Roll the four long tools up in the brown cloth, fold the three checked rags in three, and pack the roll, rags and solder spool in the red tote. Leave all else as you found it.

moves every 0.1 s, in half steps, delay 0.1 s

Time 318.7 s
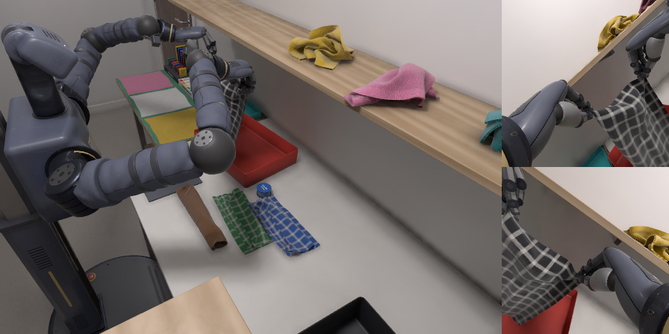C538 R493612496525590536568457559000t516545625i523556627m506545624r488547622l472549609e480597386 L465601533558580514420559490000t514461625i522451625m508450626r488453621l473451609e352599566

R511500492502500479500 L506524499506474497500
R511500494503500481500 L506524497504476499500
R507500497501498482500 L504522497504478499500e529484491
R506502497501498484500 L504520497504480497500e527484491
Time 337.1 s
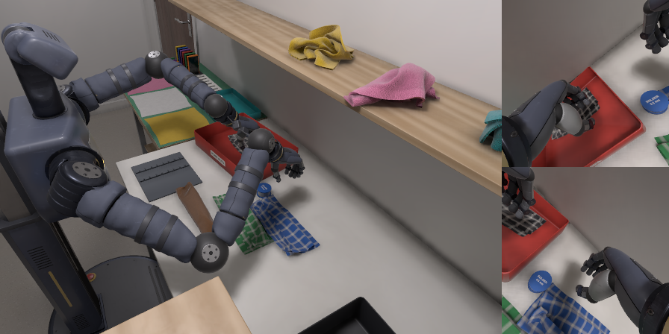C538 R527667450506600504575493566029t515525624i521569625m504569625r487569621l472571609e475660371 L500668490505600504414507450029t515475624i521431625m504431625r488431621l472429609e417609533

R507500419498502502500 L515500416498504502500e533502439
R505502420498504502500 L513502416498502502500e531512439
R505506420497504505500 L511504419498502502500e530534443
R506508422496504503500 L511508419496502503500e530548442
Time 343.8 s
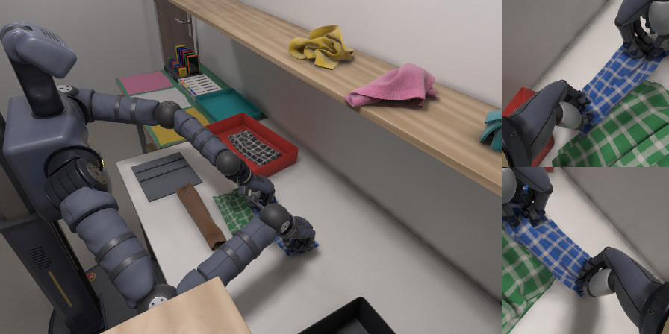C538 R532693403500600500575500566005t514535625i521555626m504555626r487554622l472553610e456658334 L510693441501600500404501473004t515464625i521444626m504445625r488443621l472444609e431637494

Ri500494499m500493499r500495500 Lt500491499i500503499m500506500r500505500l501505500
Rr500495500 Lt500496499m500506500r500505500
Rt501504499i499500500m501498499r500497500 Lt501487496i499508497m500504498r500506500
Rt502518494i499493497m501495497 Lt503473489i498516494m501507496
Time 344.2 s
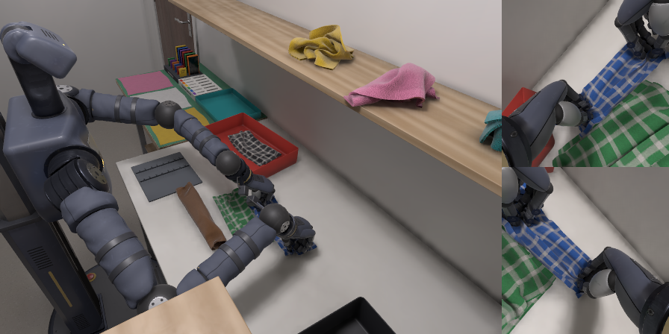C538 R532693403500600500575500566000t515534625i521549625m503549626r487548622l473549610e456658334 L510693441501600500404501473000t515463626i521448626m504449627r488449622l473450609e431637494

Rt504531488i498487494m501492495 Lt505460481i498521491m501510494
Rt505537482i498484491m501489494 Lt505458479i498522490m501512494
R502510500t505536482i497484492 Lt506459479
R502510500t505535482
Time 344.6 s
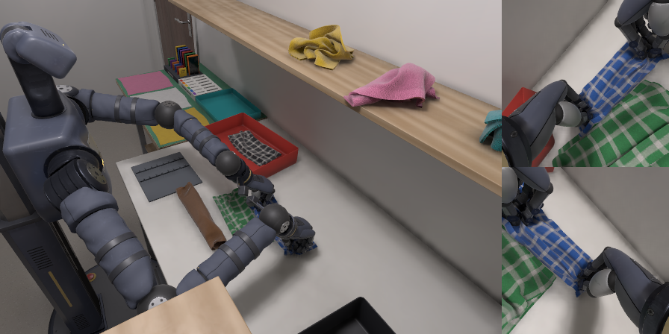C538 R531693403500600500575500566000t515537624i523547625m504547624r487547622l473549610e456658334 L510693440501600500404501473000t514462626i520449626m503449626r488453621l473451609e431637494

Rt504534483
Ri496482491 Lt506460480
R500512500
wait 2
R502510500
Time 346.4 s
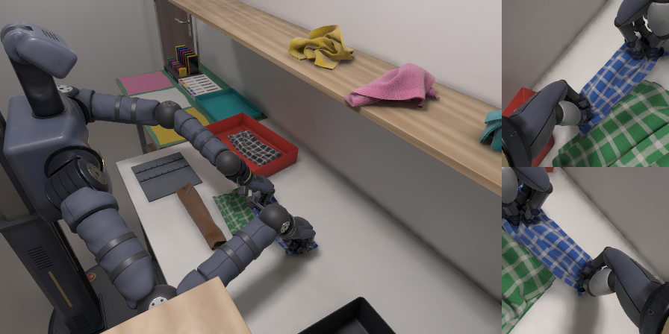C538 R532693403501600501575499566000t515539624i522550625m507547625r487547622l473549610e455658334 L510693440501600500404501473000t514459625i522449626m502450625r488453621l473451609e431637494

R500472502504500491500 L501474504505500493500
R501474504506500491500 L501474504506498491500
R503478504506500491500 L503476504506500489500
R505478503506500491500 L503480504506500489500e499502506
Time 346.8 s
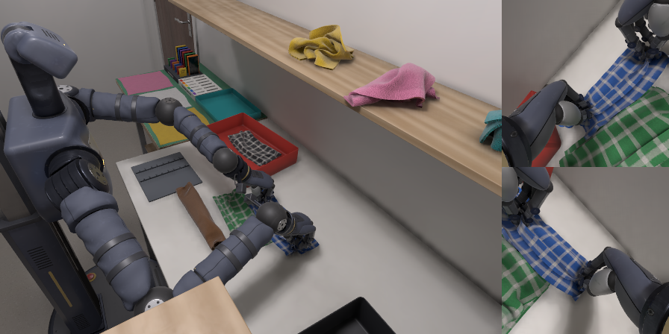C538 R532688404507600504575492566000t516540624i522550626m507547625r487547622l473549610e454657332 L511687441507600504404508472000t514459625i522449626m502450625r488453621l473451609e432635495

R505480503506500491500 L503484506504500491500e499504506
R503484504504500491500 L503486504505500493500e498506502
R502488502505500493500 L503486504505500493500
R502492502503500493500 L500490502503500493500
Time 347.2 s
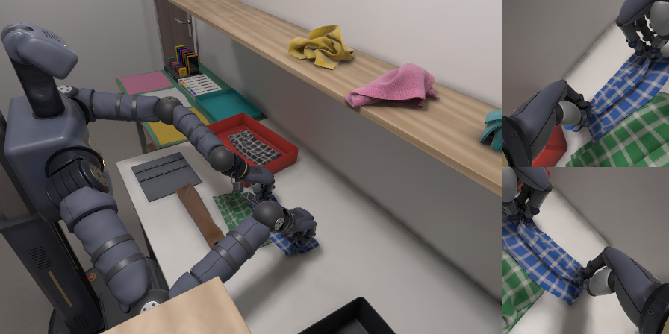C538 R534683405514599508574484565000t516540624i522550626m507547625r487547622l473549610e453656330 L512683442514599508405516473000t514459625i522449626m502450625r488453621l473451609e431635496

R502494502503500495500 L500494502503500495500
L500496502
L500498502502500498500
R500500500500500498500
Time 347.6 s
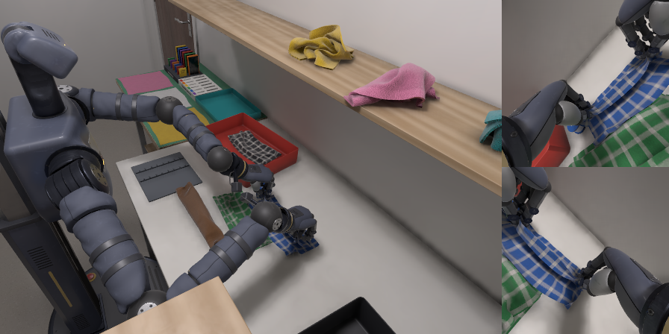C538 R534682405517598511574480565000t516540624i522550626m507547625r487547622l473549610e452656330 L512682443518598510406520474000t514459625i522449626m502450625r488453621l473451609e431635497

L500500500
hold
hold
R500500500500500502500 L500502498498500502500
R500502500498500502500
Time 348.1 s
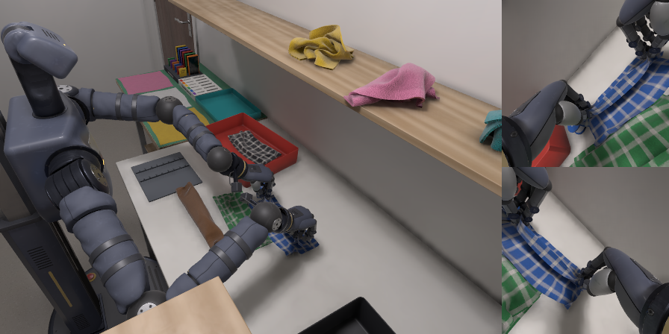C538 R534682405518598510574480565000t516540624i522550626m507547625r487547622l473549610e452656330 L512681443518598510406521474000t514459625i522449626m502450625r488453621l473451609e431635497

R500504500497500505500 L500504498497500505500
R500504500497500505500 L498506498497500507500
R498506500497500507500 L498508498497500507500
R498506500495500507500 L497508496495500507500
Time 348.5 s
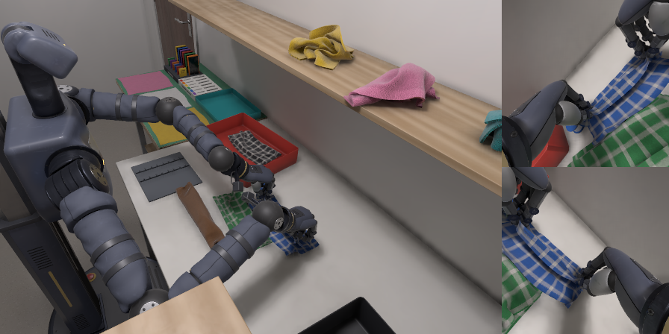C538 R534683405515598509574483565000t516540624i522550626m507547625r487547622l473549610e453656331 L512682442515599509405517473000t514459625i522449626m502450625r488453621l473451609e431635496

R498506498495500507500 L497508496495500507500
R498508498495500507500 L498508498495500507500
R496510499496500509500 L498508498495500507500
R498508498497500507500 L497510496496500509500
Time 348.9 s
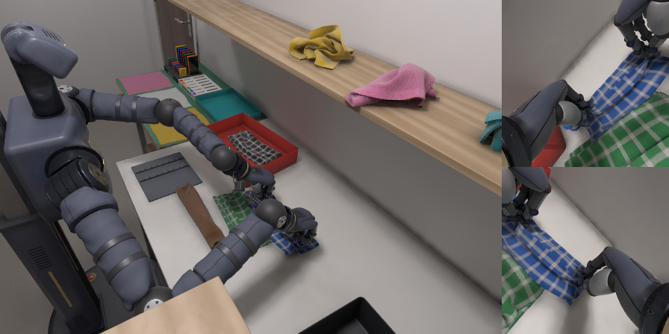C538 R534684404509599505575490565000t516540624i522550626m507547625r487547622l473549610e455656332 L512684442510599505404511473000t514459625i522449626m502450625r488453621l473451609e431636495

R498508498497500507500 L497510496496500509500
R496508499495500507500 L495510497495500507500
R495510497495500507500 L496510499497500507500
R495510497495500507500 L496510501497500507500
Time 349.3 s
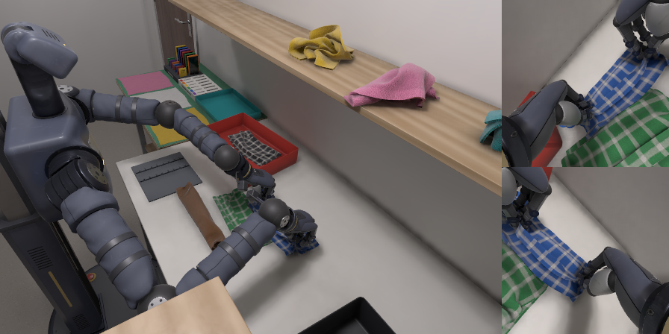C538 R533686404504600502575496565000t516540624i522550626m507547625r487547622l473549610e456657334 L511687440503600502404504473000t514459625i522449626m502450625r488453621l473451609e431637494

R493510497495500507500 L495510497495500507500
R493510497497500507500 L495510497495500505500
R495510497497500505500 L495510497497500505500
R496510499 L496510499
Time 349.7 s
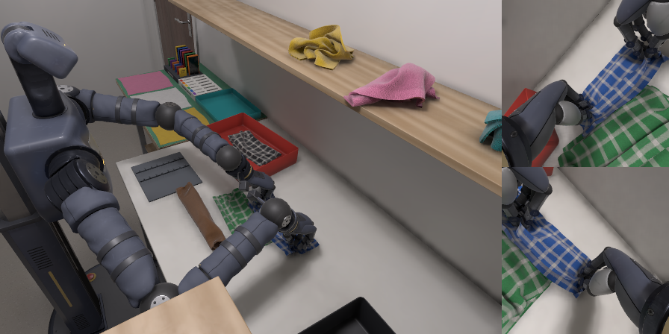C538 R531689403498600499576502565000t516540624i522550626m507547625r487547622l473549610e457657335 L510689440498600499404498473000t514459625i522449626m502450625r488453621l473451609e431639494

R498508498 L496508499
R498506498 L498506498
hold
hold
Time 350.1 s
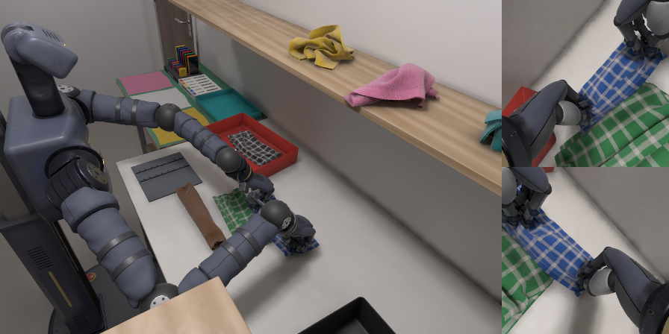C538 R531691403498600498576503565000t516540624i522550626m507547625r487547622l473549610e456657334 L509691440497600498404497472000t514459625i522449626m502450625r488453621l473451609e431640494

hold
Rt503528486i497484493m498492496r500503500l499502500 Lt505466484i497518492m502507496r499497501l499498500
Rt501508496i499501499m498506500r499512501l497513502 Lt503489494i498501498m501493499r499488502l497487502
Rt499484500i500522501m498522501r499529502l498526501 Lt501516499i500480500m501477501r499470502l498474501
Rt499475501i500525500m500534502r499529501l500525500 Lt501526500i500476500m500474501r500473500l500473500
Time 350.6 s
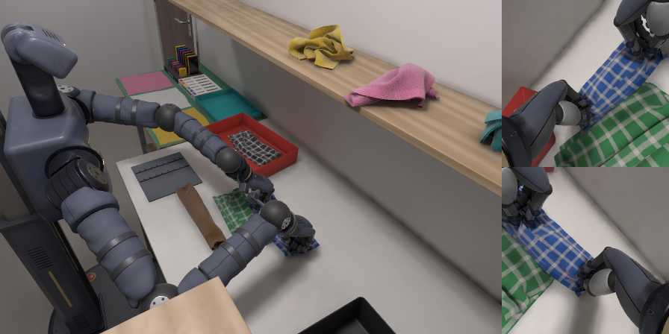C538 R531691403498600498576503565000t516541623i523553626m504550625r487554622l471556611e456657334 L509691440497600498404497472000t513458624i521447626m503446625r487446623l471444611e431640493

Rt499471501i499521499m500526500r501519499 L498500500t502532500i500477499m501480500
Rt500484501i498513499m500513499r501508498l502508499 Lt500518500i499486499m501489499r501492498l502491499
Rt500495500l501506499 Lt500506499i500495499m501496499l501496499
Ri499503500
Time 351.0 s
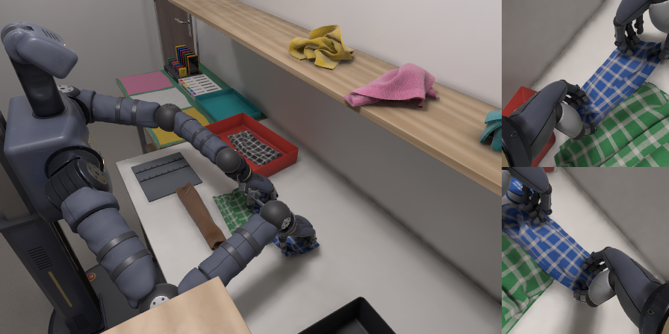C538 R531691403498600498576503565049t515514624i521577625m504579626r487578622l472578610e456657334 L509691439497600498404497473049t515486624i521422625m504422625r487422622l472420610e431640494

Lt500499500
hold
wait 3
R500500502 L502500502
R502500502
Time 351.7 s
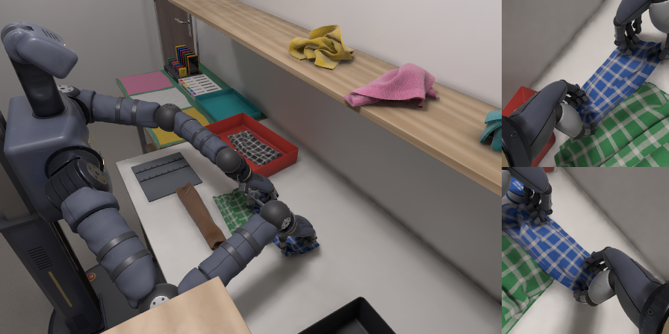C538 R531691403498600498576503565050t515515624i521579626m504579625r487579622l472581609e456657334 L509691440497600498404497472049t515485624i521421625m504421625r487421622l472419609e431640494

R504500501 L502498502
R505498503 L502498502
R503498504502500498500 L502498502500500498500
R502498502 L502500502502500498500
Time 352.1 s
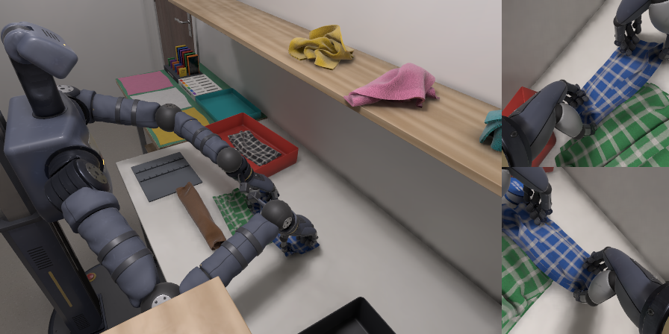C538 R532691403498600499576503565050t515515624i521579626m504579625r487579622l472582609e457658335 L509691440497600498404497472049t515485624i521421625m504421625r487421622l472419609e431640493

R502498502 L503500504
R505500503 L505498503
L505500503500500498500
R503500504502500498500 L502500502
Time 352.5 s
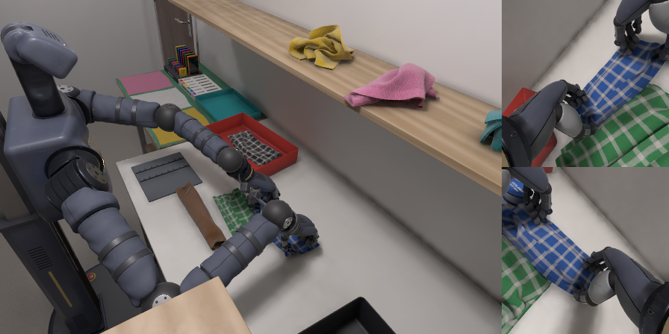C538 R532691404498600499576502565050t515515624i521579626m504579625r487579622l472582609e457658336 L510691441498600499404498472049t515485624i521421625m504421625r487421622l472419609e431640493

R503498504 L502500502502500498500
R502498502 L502500502
R502500502 L502500502
R502500502
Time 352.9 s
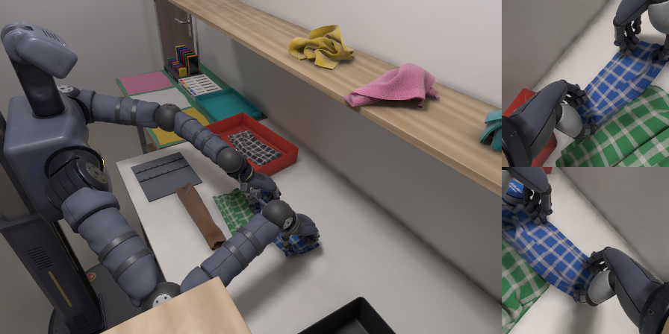C538 R533691404499600500576501565050t515515624i521579626m504579625r487579622l472582609e457658336 L511691441500600499404499473049t515485624i521421625m504421625r487421622l472419609e431640493

Lt500499501
hold
hold
R500502502 L509504504
R502506502 L516506507
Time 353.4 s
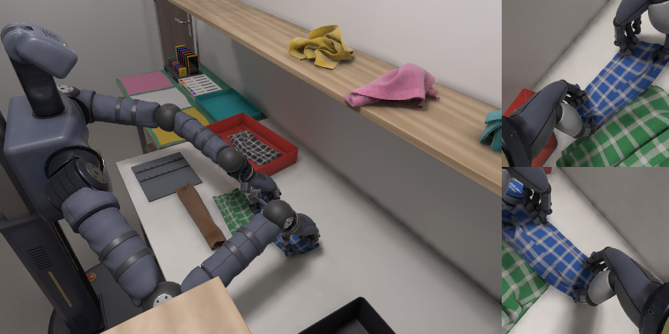C538 R533691404500600500576501565050t515515624i521579626m504579625r487579622l472582609e457658336 L511691441499600499404499473049t515485625i521421625m504421625r487421622l472419609e431640493

L511506504
Lt501500499
hold
hold
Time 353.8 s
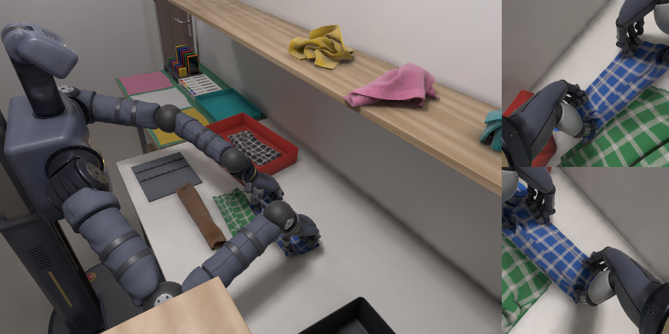C538 R534691404499600500576501566050t515515624i521579626m504579625r487579622l472582609e458659337 L513692442499600499404499473048t515484625i521421625m504421625r487421622l472419609e431640492

Lt500501500
R500504500 L500504500
R500506500 L500504500
R498508500 L500502500
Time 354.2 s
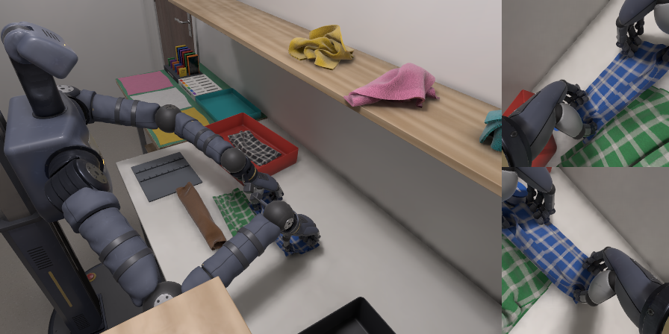C538 R534692404499600500576501565050t515515624i521579626m504579625r487579622l472582609e457659336 L513692442500600499404499472049t515485624i521421625m504421625r487421622l472419609e431640492

R498508500 L500502500
R500508500 L500504500
R500510500 L500506500
R500512500500500500500i501500500
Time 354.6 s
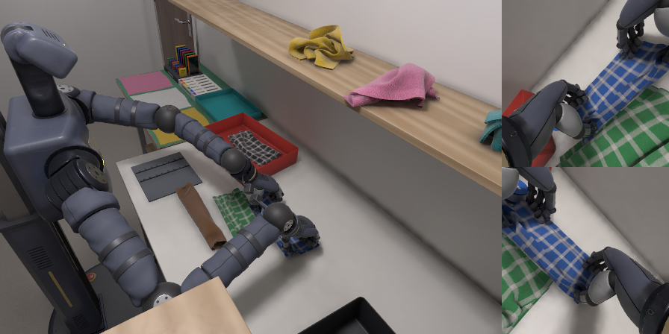C538 R534693404500600500576500565049t515514624i521579625m504579625r487579622l472582609e457659336 L513692442500600499404499472049t515485624i521421625m504421625r487421622l472419609e431640492

L500504502t499500500
Rt500501500
L502506502
L502506500
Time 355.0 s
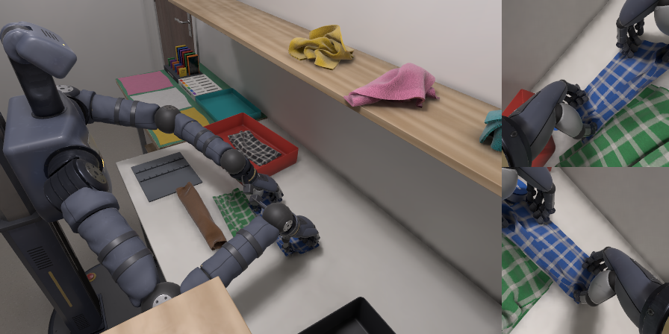C538 R534693404500600500576500565050t515514624i521578625m504579625r487579622l472582609e457659336 L513693442500600499404499472049t515485624i521421625m504421625r487421622l472419609e431641492

hold
hold
Rt500506500i500495500m500495500r500495500l500496500 Lt500495500i500505500m500505500r500505500l500505500
Rt500505500
Ri500495500m500495500r500495500l500496500 L502506500r500505500l500505500
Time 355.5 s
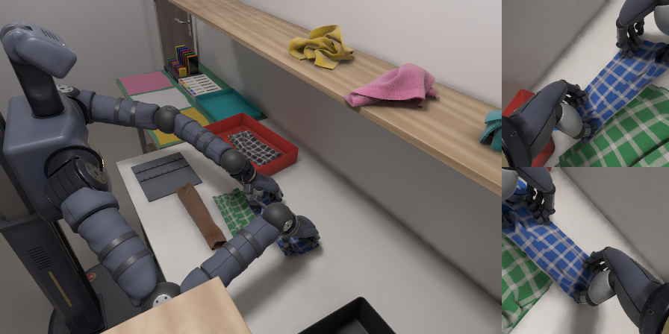C538 R534693404500600500576500565046t515516624i521577625m504577625r487577622l472580609e457659336 L513693442500600499404499472045t515484624i521424625m504423625r487423622l472421609e431641492

R500510500t500504500i500495500m500495500r500495500l500496500 L502508502t500496500i500504500m500505500r500505500l500505500
Rt500504500i500495500m500495500r500495500l500496500 Lt500496500i500504500m500505500r500505500l501505500
R500512500t500504500i500495500m500495500r500495500l500496500 L500506502i500504500r500505500l501505500
Rt500505500i500495500m500495500r500495500l500495500 Lt500495500i500504500m500505500r500505500l500505500
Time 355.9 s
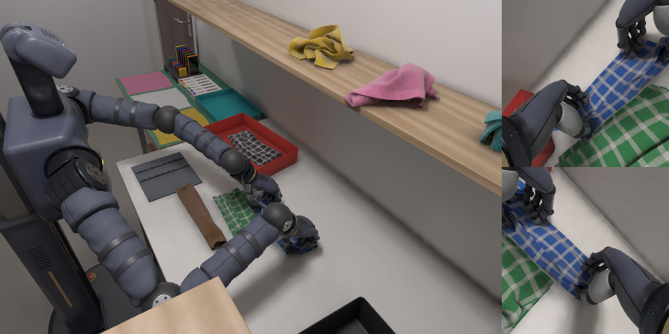C538 R533693405501600500576499565037t515520624i521571625m504571625r487571622l472575609e457659336 L513693442499600499404499473037t515482624i521429625m504429625r487429622l472428609e431641492

Rt500505500i500495500m500495500r500495500l500495500 Lt500495500i500504500m500505500r500505500l500505500
Rt500505500i500495500m500495500r500495500l501495500 Lt500495500i500504500r500505500l500505500
Rt500505500i500495500m500495500r500495500l501494500 Lt500494500i500504500m500505500r500505500l500505500
Rt500505500i500495500m500495500r500495500l500494500 L504508501t500494500i500504500m500505500r500505500l500505500
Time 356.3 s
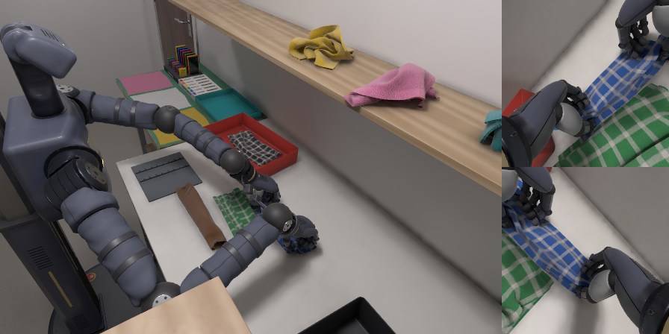C538 R533693405501600500576499565027t515523625i521566625m504565625r487565622l472569609e457659336 L513693442499600499404499473030t515479625i521433625m504434625r487435622l472434609e431641492

Rt500506500i500495500m500495500r500495500l500495500 Lt500494500i500504500m500505500r500505500l500505500
Rt500506500i500495500m500495500r500494500l500495500 Lt500493500i500504500m500505500r500506500l500505500
Rt500506500i500495500m500495500r500494500l500494500 L502506502t500493500i500504500m500505500r500506500l500505500
Rt500506500i500495500m500495500r500494500l500494500 Lt501493499i500505500m500505500r500506500l500505500
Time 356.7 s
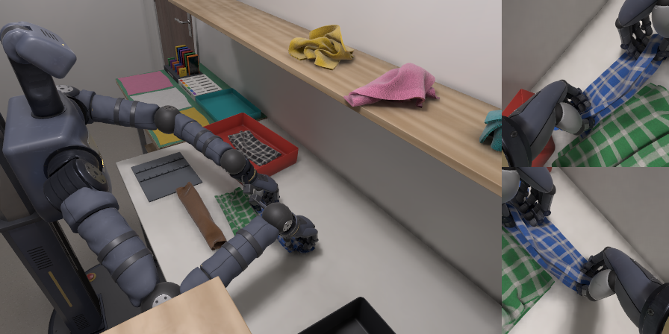C538 R533693405500600500576499565016t515529625i521560625m504559625r487558622l472562609e457659336 L513693442499600499404499473020t514474625i521438625m504440625r487442622l472440609e431641491

Rt500506500i500495500m500495500r500494500l500494500 L502508502t501492499i500505500m500505500r500506500l500505500
R500510498t500507500i500494500m500495500r500494500l500494500 Lt501492499i500505500m500505500r500506500l500505500
Rt500507500i500494500m500495500r500494500l500494500 Li500505500m500505500r500506500l500505500
R502512498t500507499i500493499m500495499r500495500l500494500 Lt500494500i500505500m500505500r500505499l501506500
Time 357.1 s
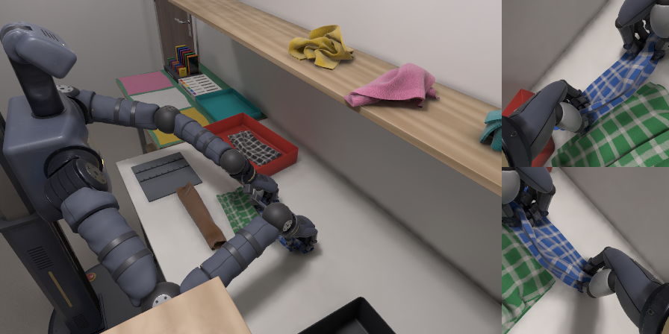C538 R533693405500600500576499565005t515534625i521555626m504554626r487551622l472554610e457659336 L513693442500600499404499473008t515468625i521443626m504446626r487449622l472446609e431641492

Rt500504499i500493498m500494499 L502508502t500498500i500506500m500506500
Rt500506499i500495499m500498499 Li500506499m500506499
Rt502520493i499490496m500495497 Li500507498m500504499
R502512498t503533486i498484493m501492495 Lt500487497i499505498m500504498
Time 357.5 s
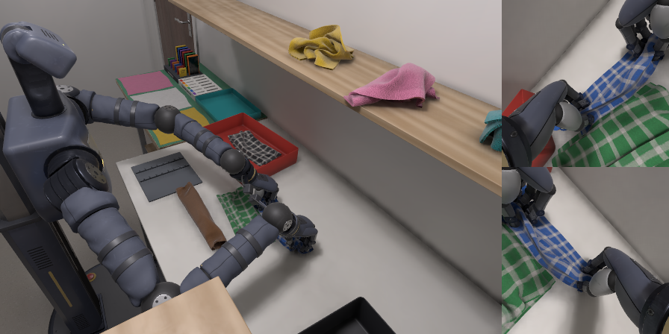C538 R533693405500600500576499566003t515534626i522552626m504552626r487547622l472549610e457659336 L513693442500600499404500473004t515468625i521449626m504449626r487453621l473451609e431641492

Rt505540480i497480490m501489494 Lt502474491i498511495m500507496
Lt504463483i498517492m501510494
L502508502t504462481i498518491m501511493
Lt504463482m501511494
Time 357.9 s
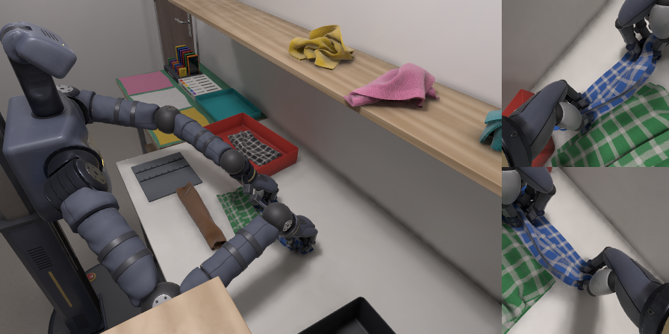C538 R533693405500600500576499565000t515537625i523551626m505553626r487547622l472549610e457659336 L513693442500600499404500473000t515465625i520450625m504449626r487453621l473451609e431641492

Li499519491
hold
L502510502t504463482m502512494
Li498520491
hold
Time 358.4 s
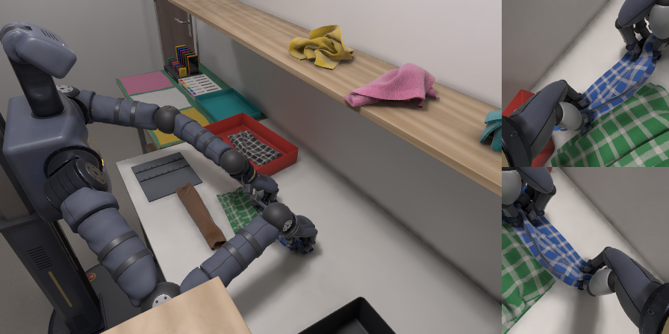C538 R533693404500600500576499565000t515537625i523551626m505553626r487547622l472549610e457659336 L513693441500600499404500473000t516464625i520449625m501450626r487453621l473451609e431641492

Lt504462481
L502508502i498520490m503512494
hold
hold
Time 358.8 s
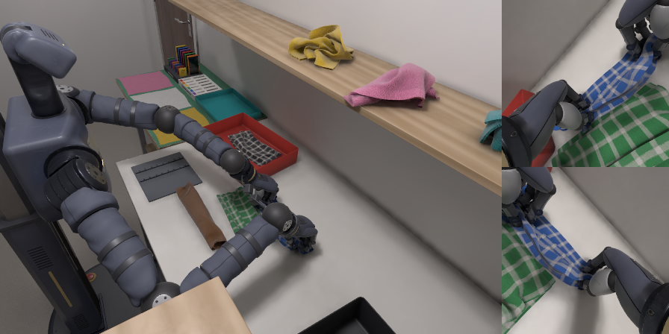C538 R533693404500600500576499565000t515537625i523551626m505553626r487547622l472549610e457659336 L513693442500600499404500473000t516465625i521450625m506450626r487453621l473451609e431641492

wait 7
L502510502
hold
hold
L502508502
hold
hold
R502504498 L502500502
R502496498 L500492502
R502486498 L500484502
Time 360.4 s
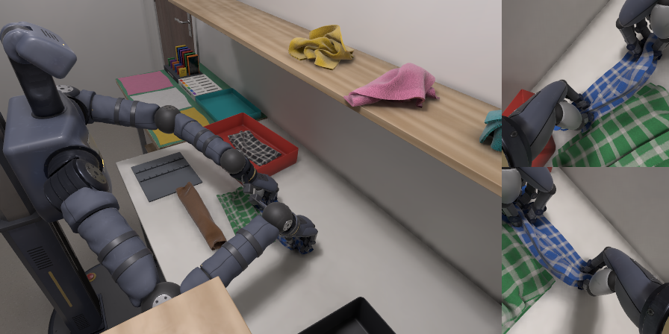C538 R533692404500600500576500565000t515537625i523551626m505553626r487547622l472549610e457659336 L513692442500600499404500473000t516465625i521450625m508450626r487453621l473451609e431641492

R500476500 L500476502
R500472500 L498472502
R500472500 L498470502
R500472500 L498472502
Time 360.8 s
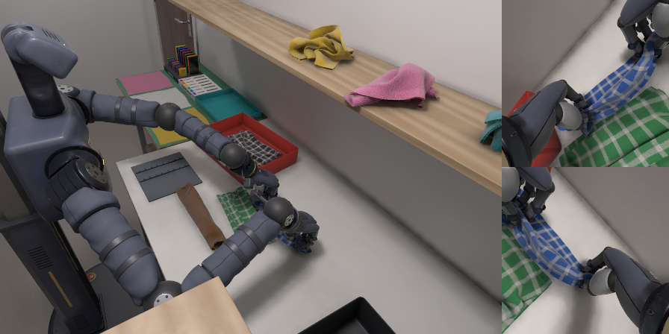C538 R534687404500600500576500565000t515539624i523552626m505553626r487547622l472549610e458658336 L513687442500600499404499472000t516465625i521450625m508450626r487453621l473451609e431638493

R500472500 L498474502
R500476500 L498476502e503478506
R500478500 L498478502e503474506
R500484500t505535482 L500482502e501480504
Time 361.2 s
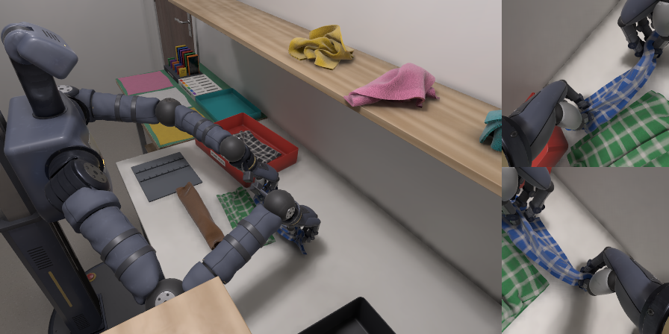C538 R534682404500600500576500565000t515540624i523552626m505553626r487547622l472549610e459656337 L513681443500600499404500473000t516465625i521450625m508450626r487453621l473451609e432635494

R500488500 L500488502e500488502
Le500490502
hold
R500500500
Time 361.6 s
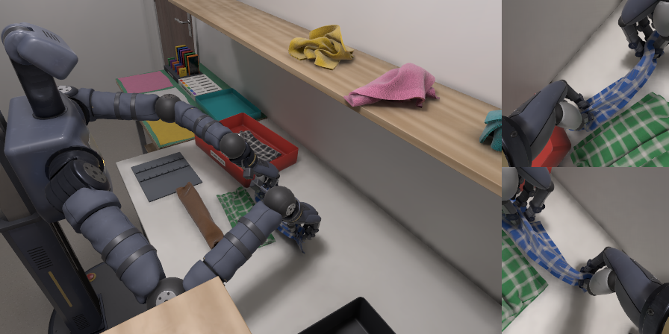C538 R534680404500600500576500565000t515540624i523552626m505553626r487547622l472549610e460656337 L513679443500600499404500472000t516465625i521450625m508450626r487453621l473451609e432631494

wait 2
L498498500
R500492500e500490500 L498492500e500494500
R500478500e500476500 L500478502e500480500
R500464500e500464500 L498464502e500466500
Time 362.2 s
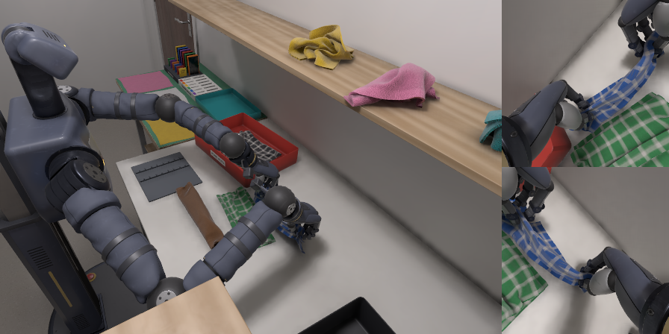C538 R534679404500600500576500565000t515540624i523552626m505553626r487547622l472549610e460655337 L513678443500600499404499472000t516465625i521450625m508450626r487453621l473451609e432631494

R498452500e500458500 L498452500e500456500
R498446500e502454500 L498448500e500452500
R500454500e502458500 L500454500e500456500
R500462500e500462500 L500462502e500462500
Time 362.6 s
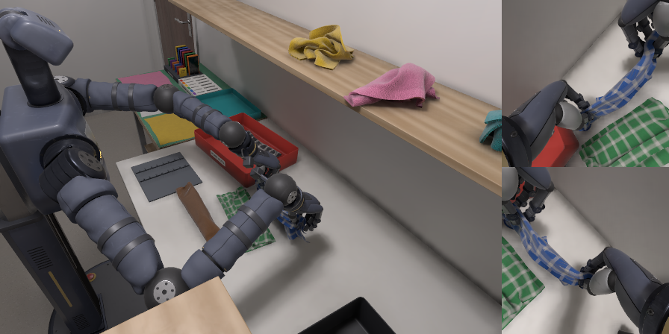C538 R534669404500600500576500565000t515540624i523552626m505553626r487547622l472549610e460646337 L513668443500600499404499472000t516465625i521450625m508450626r487453621l473451609e432621494

R500462500e500462500 L500462500e500462500
R500462500e500462500 L498462500e500462500
R500462498e500462500 L498462500e500462500
R500462500e500462500 L498462502e500462500
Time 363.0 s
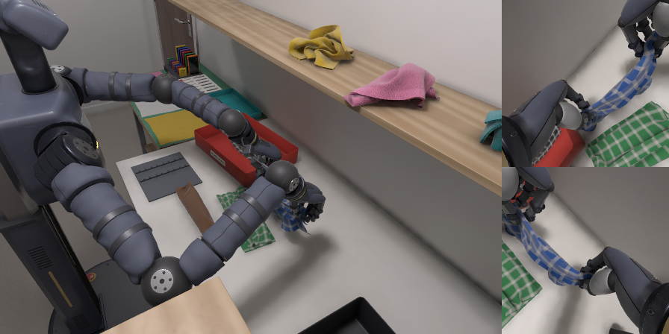C538 R534660404500600500576500565000t515540624i523552626m505553626r487547622l472549610e460637337 L513660443500600499404499472000t516465625i521450625m508450626r487453621l473451609e432613494

R500464500e500462500 L500464502e500464500
R500472500e498464498 L500472502e500468500
R500486500e496476499 L500486500e500478500
hold
